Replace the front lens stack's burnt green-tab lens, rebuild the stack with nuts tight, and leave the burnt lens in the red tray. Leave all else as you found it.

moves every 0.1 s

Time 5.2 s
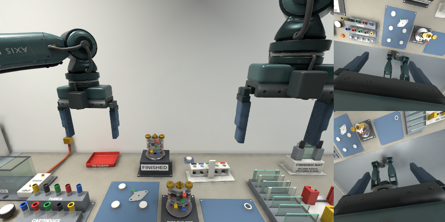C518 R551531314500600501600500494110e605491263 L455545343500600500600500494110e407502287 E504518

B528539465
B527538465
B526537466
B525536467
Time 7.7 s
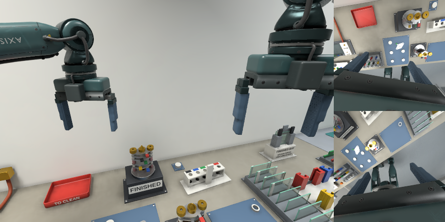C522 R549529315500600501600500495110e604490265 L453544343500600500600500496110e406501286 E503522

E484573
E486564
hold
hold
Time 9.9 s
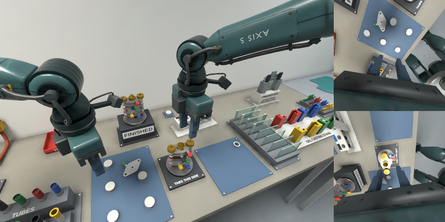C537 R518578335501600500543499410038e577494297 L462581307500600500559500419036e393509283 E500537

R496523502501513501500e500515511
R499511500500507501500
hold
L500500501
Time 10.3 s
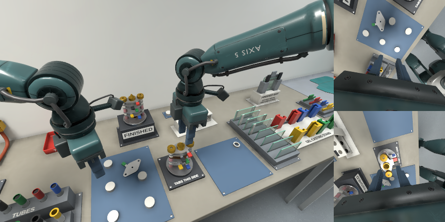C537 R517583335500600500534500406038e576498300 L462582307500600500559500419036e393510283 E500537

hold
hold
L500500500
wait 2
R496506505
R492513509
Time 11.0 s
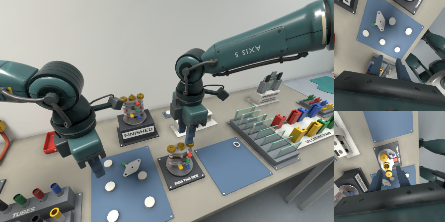C537 R516584336500600500535500406038e576498301 L462582307500600500559500419036e393510283 E500537

R493523507
R497528502
R500526499e499516508
R501519499e504517507
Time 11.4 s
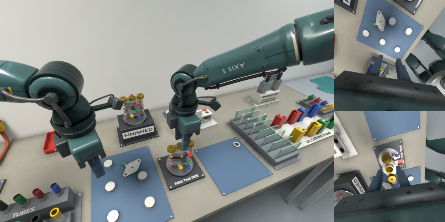C537 R515594337500600500535500406038e573504305 L462581307500600500559500419036e393510283 E500537

R500510500
hold
hold
R500500500500500500484
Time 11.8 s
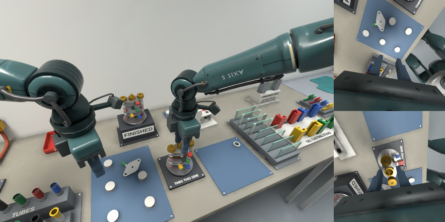C537 R515596337500600500535500406038e574507306 L462581307500600500559500419036e393510283 E500537

hold
hold
hold
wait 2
R500495500
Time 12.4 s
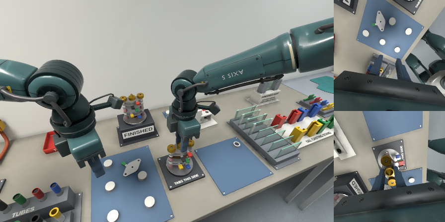C537 R515596337500600500535500406025e574507306 L462581307500600500559500419036e393510283 E500537

R500490500 L502500501
R500484500 L512500507500501500500
R502481501 L523500514500502500500
R513481506 L536500522500502500500
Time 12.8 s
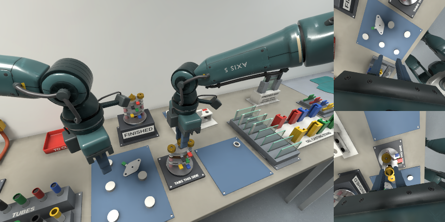C537 R515590337500600500535500406025e575504304 L467581310500600500557500418036e397509287 E500537

R527485511 L545500527500503500500e545493532
R540492517 L550500529500504500500e550495531
R549499520e535511493 L550500530500504500500e550500527
R553503522e538518493 L549500529500503500500e549505523
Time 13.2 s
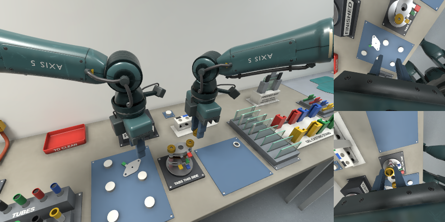C537 R530586344500600500535500406025e587505301 L486581322499600500553500415036e417507300 E500537

R553502522 L548501530500503499500e548507520
R553502522 L544507527500503499500
R553502522e528519492 L537514523501503500500
R553505522 L523519515501502500500
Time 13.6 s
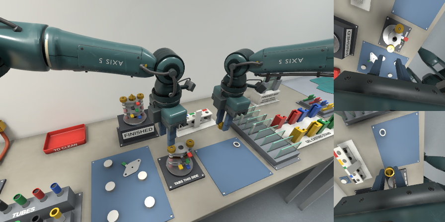C537 R553587353500600500535500406025e600513298 L505584333500600499550500413036e437512307 E500537

R552508521 L508519506
R546519518 L500512501
R537532515
R525545510
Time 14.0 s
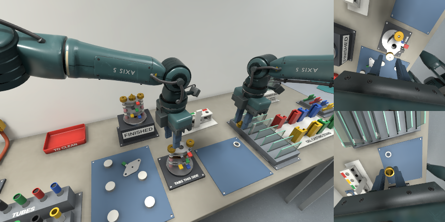C537 R572595361500600499535499406025e606521297 L507589334500600500549500413036e439515309 E500537

R513549505e503529504 L499500500
R504540501e502525503
R500525500501500500500
R499512500 L500500500
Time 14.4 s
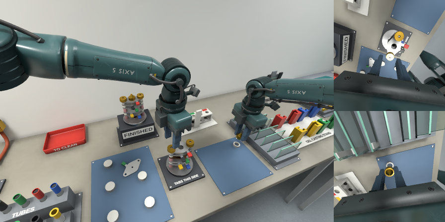C537 R575612363500600500535500406025e606531299 L507590334500600500549500413036e439515309 E500537

hold
hold
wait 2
R499506499
R499512499
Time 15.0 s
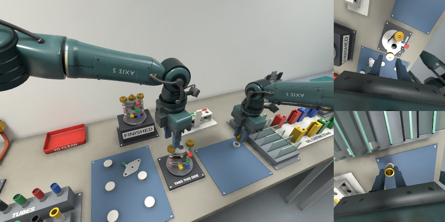C537 R575614362500600500535500406025e606531299 L507590334500600500549500413036e439515309 E500537

R499513499
R500510500 L500501500
R500508500 L500507498
R500507500 L499514497
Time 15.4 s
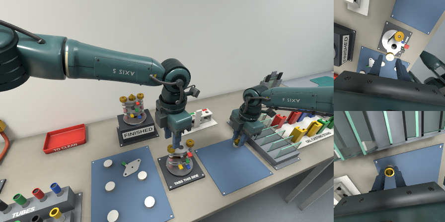C537 R575618362500600500535500406025e606534300 L507591334500600500549500413036e439516309 E500537

R500506500 L499519497
R501504500 L500519499
L500512500
hold
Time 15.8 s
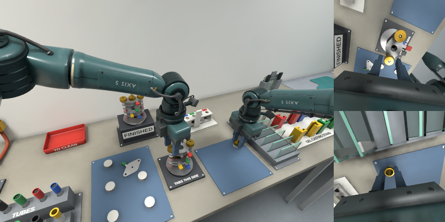C537 R575620362500600500535500406025e605535300 L507598333500600500549500413036e440519310 E500537

hold
R500501500500500500513 L500500500500499500480
hold
L500500500500500500500
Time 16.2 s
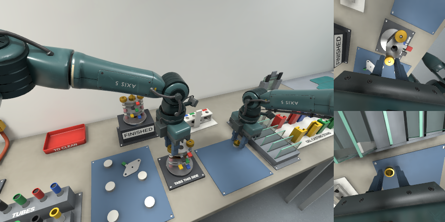C537 R575620362500600500535500406038e605535300 L507598333500600500550500413025e439519310 E500537

hold
hold
hold
R500495500 L500500500500476500500e503493498
R500490500 L500500500500451500500
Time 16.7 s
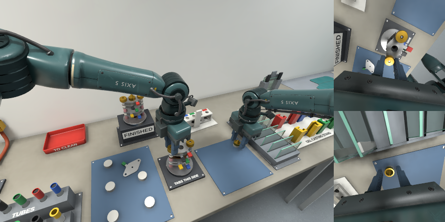C537 R575620362500600500535500406038e605535300 L507598333500600500560500420024e440518310 E500537

R500485500 L500500500500439500500
R500484500500502500497 L500500500500438500500e506488497
R500486500500513500500 L500500500500438500500
R500489500500526500500 L500500500500438499500
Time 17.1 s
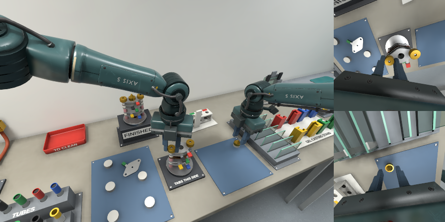C537 R575613362500600500528500404035e606532299 L507598333500600500600500496024e442514309 E500537

R500489500499540500500 L500500500500439499500e508487495
R500485500499551500500e498486499 L501500500500439500500
R500484500500556499500e500491499 L501500500500438500500
R499484501500557499500e502494497 L501500500500438500500
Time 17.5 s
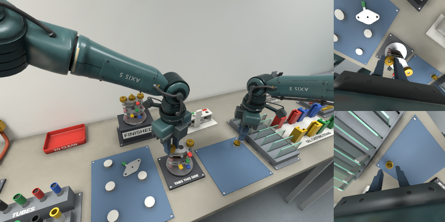C537 R575607362500600500462500408035e607527298 L507598334500600500566500575024e446508306 E500537

R500485500500558500500 L501500500500438500500
R500483501500558500500 L501500500500439500500
R500484500499558500500 L501500500500438500500e514485492
R500484500499557499500e501495498 L501500500500438499500
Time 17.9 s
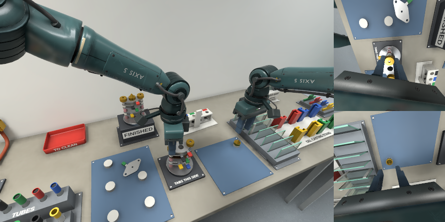C537 R575601362500600500406500467035e607524297 L507597334500600500482500598024e451502303 E500537

R500485500500558499500e502495497 L501500500500439500500e508492494
R501485499500558499500e500492497 L501500500500439500500e502498499
R500484499500557500500e499488497 L501500500500439500500e501499499
R500484497499558500500e502494496 L501500500500438500500e501499499
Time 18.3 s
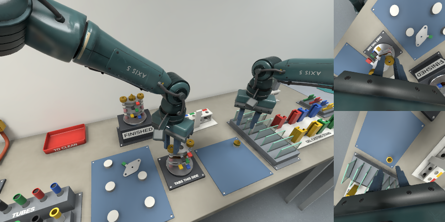C537 R575594362500600500412500548035e607520296 L507597333500600500412500548024e454500302 E500537

R500486495499558500500e504496495 L501500500500438500500e501499499
R500487493500558500500 L501500500500438500500e500499500
R499488490500557499500 L501500500500439500500e499500500
R499490488499557499500e508496492 L501500500500439500500e498501501
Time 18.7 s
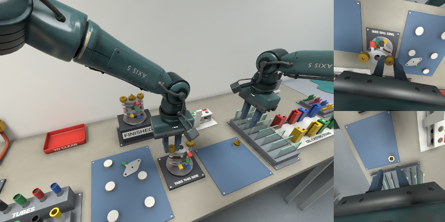C537 R575588359500600500477500597035e609517293 L507597333500600500408500462024e454500302 E500537

R499493487499556500500 L501500500500438500500e501498499
R499496487500553500500 L501500500500438500500e502497498
R499498489500541500500 L501500500500438500500
R499499493499527500500 L501500500500442500510
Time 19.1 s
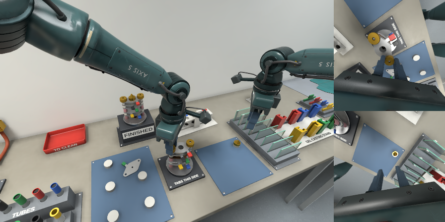C537 R575586354500600500547500588035e612516290 L507597334500600500472500404024e456499301 E500537

R500500496499513500500 L500500500500463500507
R500500499500504500500 L500500500500486500500
R500500500 L499500500
hold
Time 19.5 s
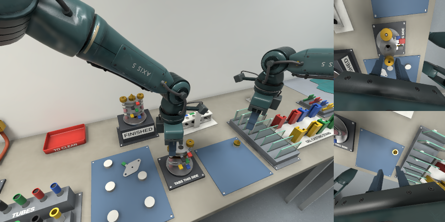C537 R574586353500600500557500582035e612515289 L507597333500600500505500400031e458497299 E500537

hold
L500500500500524500500
L500500500500548500500e477517513
L499500500500558500500
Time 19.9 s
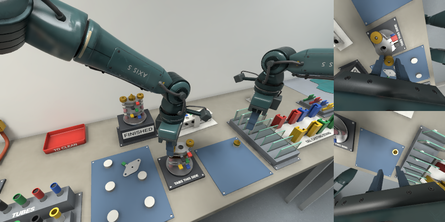C537 R574586353500600500557500582035e612515289 L507597333500600500462500408031e454499302 E500537

L499500501501558500500
L500500500501558500500
L500500500500558500500
L500500500500559500500
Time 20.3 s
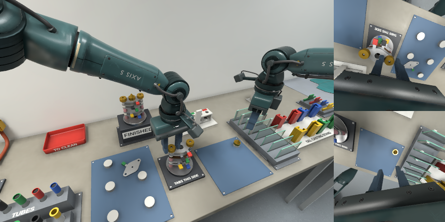C537 R574586353500600500557500582035e612515289 L507597333500600500405500467031e447506305 E500537

L500500500500559500500
L500500500500559500500
L500500500500558500500
L500500500500558500500
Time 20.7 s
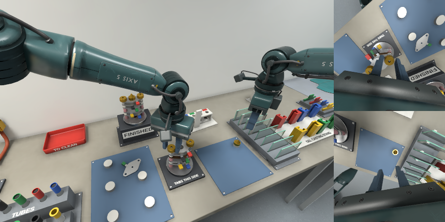C537 R574586353500600500557500582035e612515289 L507597333500600500413500550031e443512308 E500537

L500500500500559500500e495509503
L500500500501559500500
L500500500501558500500
L500501500500559500500
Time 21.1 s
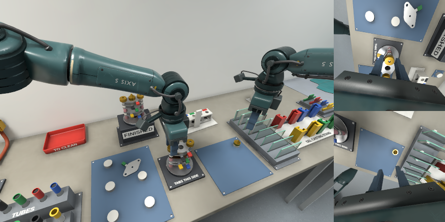C537 R574586353500600500557500582035e612515289 L507597333500600500480500598031e440516309 E500537

L500500500500559500500
L500500500500559500500
L500500500500559500500e499507502
L500500500500558501500
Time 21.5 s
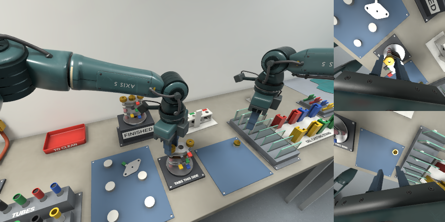C537 R574586353500600500557500582035e612515289 L507597334500600500561500579031e438521310 E500537

L501500500501558500500
L500500500500559500500
L500500500500559500500
L500500500500559500500e499505501
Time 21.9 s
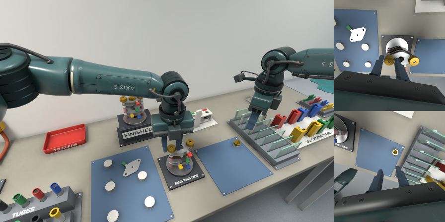C537 R574586353500600500557500582035e612515289 L507597333500600500600500506031e437524311 E500537

L500500500500559500500
L500500500501559501500
L500501500501555500490
L500500500500535500500
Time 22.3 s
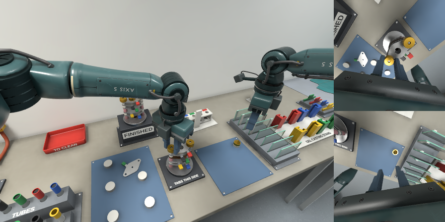C537 R574586353500600500557500582035e612515289 L507597333500600500574500433025e437527311 E500537

L499500500500513500500
L500500500
L500500500500496500500
L500500500500476500500
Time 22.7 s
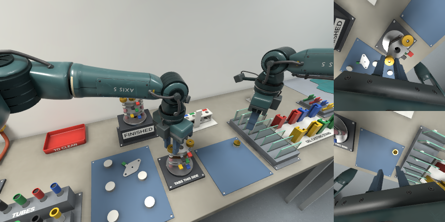C537 R574586353500600500557500582035e612515289 L507597333500600500575500433025e436527311 E500537

L500500500500455500500e503492499
L500500500499444500500
L500500500499442500500
L500500500500441500500
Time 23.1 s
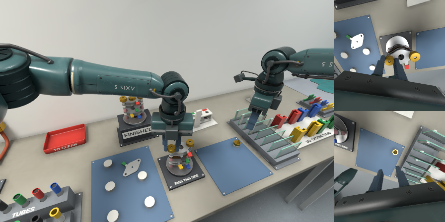C537 R574586353500600500557500582035e612515289 L507597333500600500600500507025e437525311 E500537

L500500500500441500500
L500500500500441500500e503490498
L500499500500441500500
L500499500500441500500
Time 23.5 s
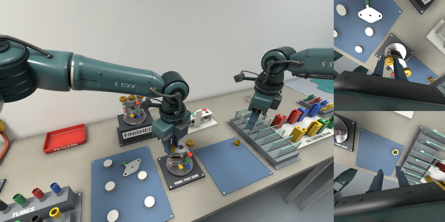C537 R574586353500600500557500582035e612515289 L507597333500600500560500580025e439521310 E500537

L501499500500441500500
L501499500500441499500
L501499500500441499500e504488497
L501499500500441500500
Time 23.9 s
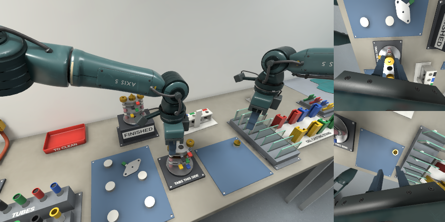C537 R574586353500600500557500582035e613515289 L507597333500600500480500598025e440518310 E500537

L501499500500441500500
L501499500500441500500
L501500500500441500500
L501500500500441500500e508487496
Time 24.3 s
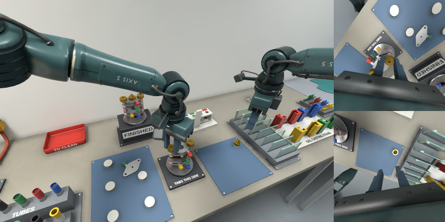C537 R574586353500600500557500582035e613515289 L507597333500600500413500549025e442513308 E500537

L501500500500442500500
L501500500500441500500
L501500500500441500500
L501500500500441500500
